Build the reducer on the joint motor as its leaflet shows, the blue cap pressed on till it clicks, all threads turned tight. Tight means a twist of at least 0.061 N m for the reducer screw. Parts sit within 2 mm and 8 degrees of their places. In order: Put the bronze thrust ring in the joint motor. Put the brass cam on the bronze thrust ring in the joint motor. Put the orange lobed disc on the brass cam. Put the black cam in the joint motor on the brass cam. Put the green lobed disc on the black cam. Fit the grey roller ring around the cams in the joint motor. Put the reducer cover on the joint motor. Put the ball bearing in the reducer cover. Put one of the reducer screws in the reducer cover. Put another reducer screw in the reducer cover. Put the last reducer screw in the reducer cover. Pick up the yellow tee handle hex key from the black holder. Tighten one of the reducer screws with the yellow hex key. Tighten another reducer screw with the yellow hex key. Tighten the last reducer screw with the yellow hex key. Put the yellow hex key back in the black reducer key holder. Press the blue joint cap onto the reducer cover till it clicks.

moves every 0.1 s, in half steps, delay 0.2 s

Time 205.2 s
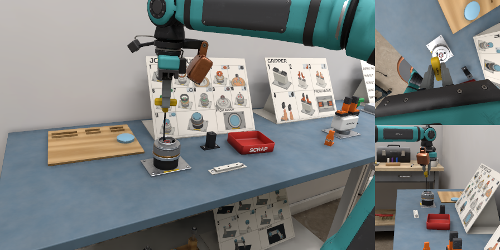C522 R491557419500600500468500595017

R501500498500360500500
R501500499500360500500
R500500497500360500500
R501500497500368500500
R502498498500406502500
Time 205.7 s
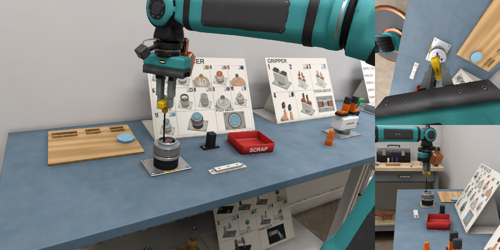C522 R491557419501600500402501522017

R502498498500450502500
hold
hold
R502498498500498500500
hold
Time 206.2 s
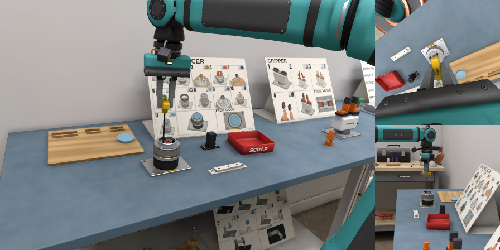C522 R491558419500600500402500480017

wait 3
R502500498
R502502498
R502504498
R502504498
R502504498500504500500
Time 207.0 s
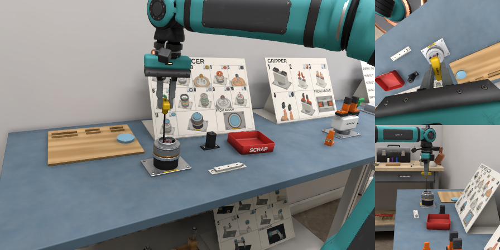C522 R491558419500600500402500480017

R500502498500520500500
R502500498500538500500
R502498500500550500500
R502498500500550500500
R502498500500536498500
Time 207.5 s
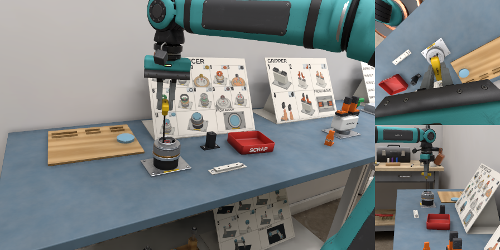C522 R491559419500600500400500497017

hold
hold
R502498498
hold
hold
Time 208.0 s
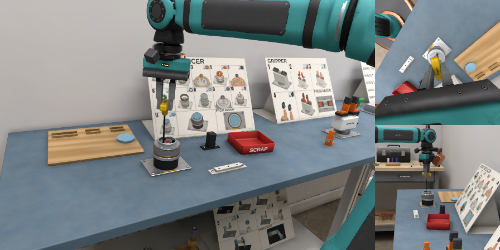C522 R491559419500600500401500513017

R502498500500526500508
R502498500500550500500
R502498500500558500500
R502498500500550500500
R502498499500530500500
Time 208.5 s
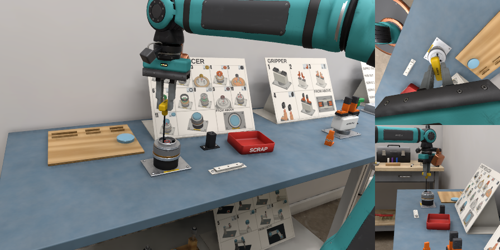C522 R491559419500600500406500533017

hold
hold
hold
R502498499503502501500
hold
hold
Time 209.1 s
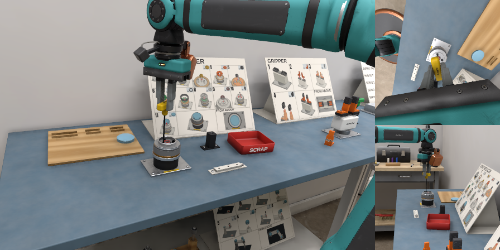C522 R491559419500600500411501546017

R502498499500500500500
R502498499500514500500
R502498499500540500500
R504498498500564500500
R503498498500578500500
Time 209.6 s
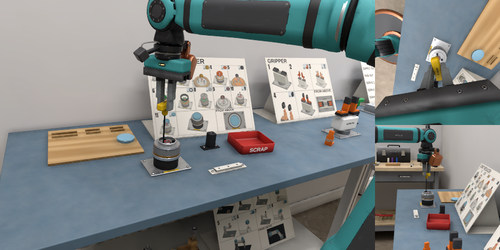C522 R491559419500600500413500550018

R503498498500574500500
R501498499500562500500
R501498498500542500500
hold
hold
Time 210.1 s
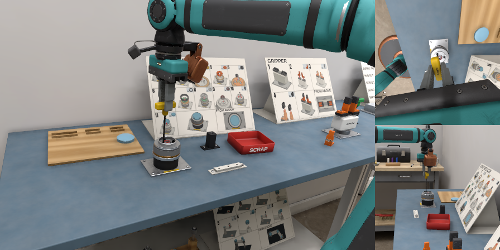C522 R491559419500600500448500585018

R501498498500502500500
hold
hold
R503498499499528502500
R503498499499556502500
R504498497500576500500
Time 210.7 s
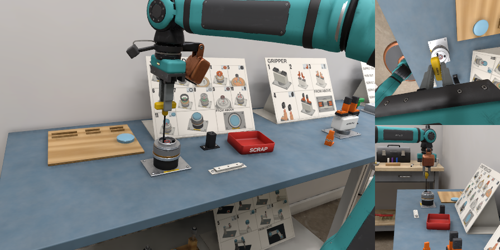C522 R491559419501600500454500589017

R503498497500578500500
R502498499500568500500
R502498498500554500500
R502498498500534500500
hold
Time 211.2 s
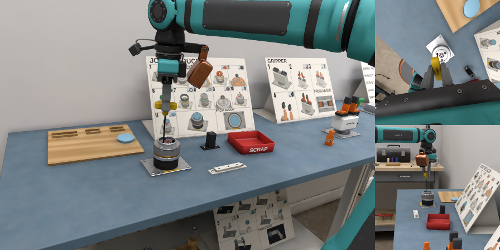C522 R491559419500600500502500600018

hold
hold
hold
R502498500500526500500
R502498498500550500500
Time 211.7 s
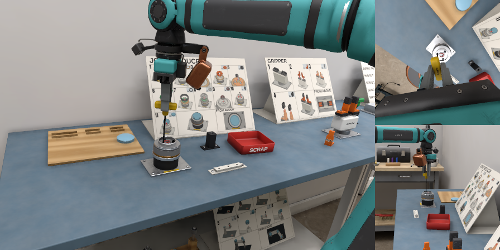C522 R491559419500600500513500599018

R502498498500560500500
R501498498500552500508
R502498499500532500500
R502498499500516500500
R502498499500506500508
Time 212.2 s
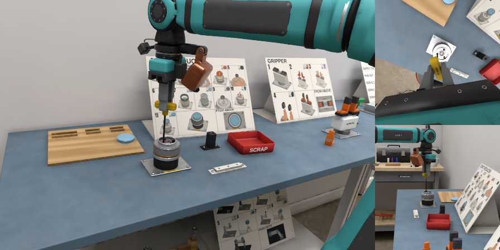C522 R491559419500600500544500590020

hold
hold
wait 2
R502498499500472500490
R502496499500446500500
R502496499500446500500
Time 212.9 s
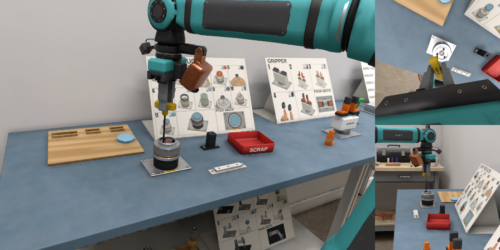C522 R491559419500600500545500589020

R502492499502466499491
R502484499502484499491
R506476501500490500491
R527478513500482500500
R549486524500464500500
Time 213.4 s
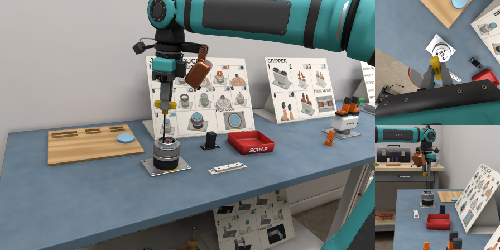C522 R491558419500600500519500598017

R546494523500430500500
R528498515500400500500
R510500506500378500500
R502500502502370500500
R501498498502368501500
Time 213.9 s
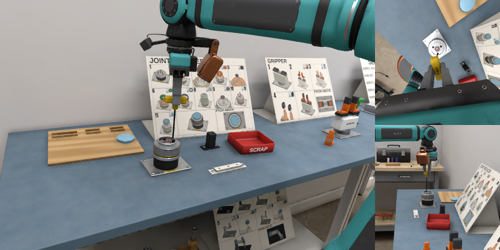C522 R498556423500600500466501594017

R499498497502368501500
R499498499500368500500
R499498498500368500500
R499498498500368500500
R499498496500368500500
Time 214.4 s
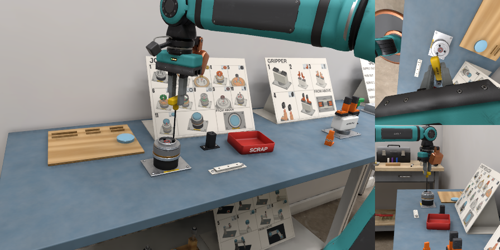C522 R498556423500600500406500534017

R500500496500368500500
R501500496500366500500
R501498496499366502500
R502498497499368502500
R503498497500368500500
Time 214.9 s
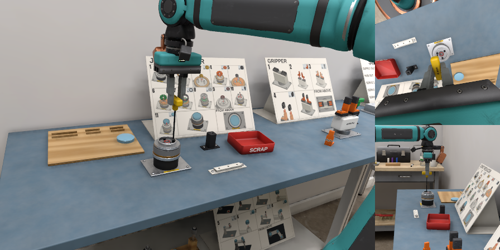C522 R497556422500600500419501441017

R503500498500368500500
R503498496500368500500
R503498497500368500500
R502498498500368500500
R502500498498366500500
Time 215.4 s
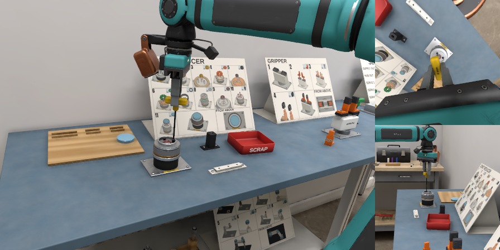C522 R497556422500600500503500400017

R503500499498366499500
R504498498498368499500
R504498498500368500500
R504498499500368500500
R504498500500366500500
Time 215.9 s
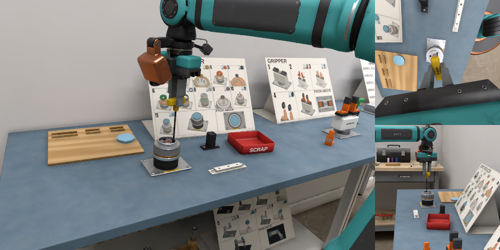C522 R498556422500600500590500456017

R502498499500366500500
R502498500500368500500
R502500500500374500500
R502500501500412500500
R503498499502452501500
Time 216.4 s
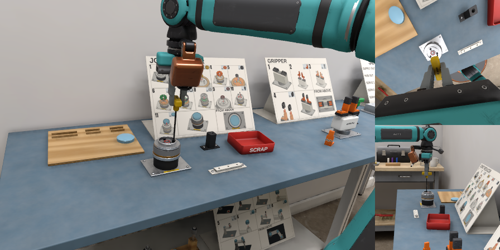C522 R498557422500600499591500541017

R501498498
hold
hold
hold
R503496497
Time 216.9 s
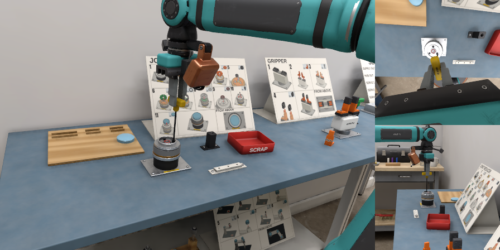C522 R498557422500600500575500566017

R504496495
R504500495
R504502495
R503504497500498500500
R501502498500506500500
R500502497500542500500
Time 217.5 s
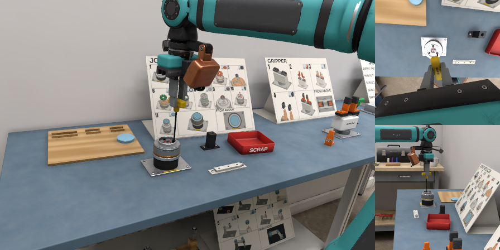C522 R499557422500600500575500566017

R500500497500584500500
R498500496500614500500
R498500496500628500500
R499500497500632500500
R498500500500632500500
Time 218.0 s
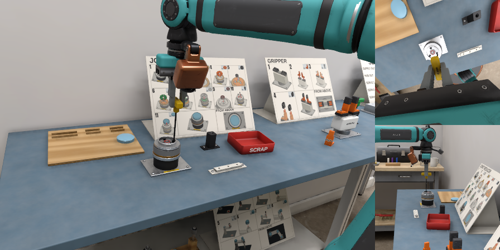C522 R498557421500600500599500515017

R498500500500632500500
R498500500500632500500
R498500501501632502500
R498500501501632502500
R499500501501632501500
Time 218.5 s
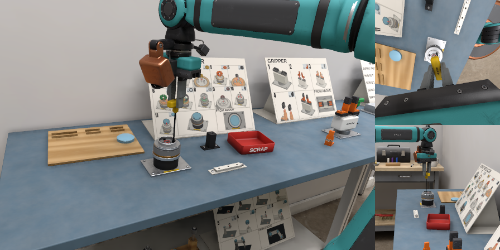C522 R497557422501600499568499427017

R499500502502632501500
R499500502502632501500
R501500504502632500500
R502500504502632500500
R503500503502632500500
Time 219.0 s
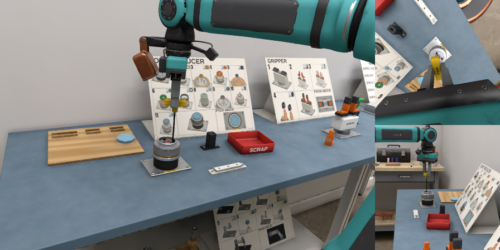C522 R497557422500600500469500405017

R503500503502632499500
R504500502502632499500
R504500501500632500500
R504500500500632500500
R504500500500632500500
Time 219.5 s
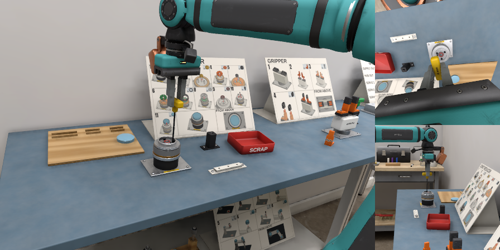C522 R497557423500600500407500463017

R506500499500630498500
R506500498500630498500
R505500497500632498500
R505500496499632498500
R505500497500632500500
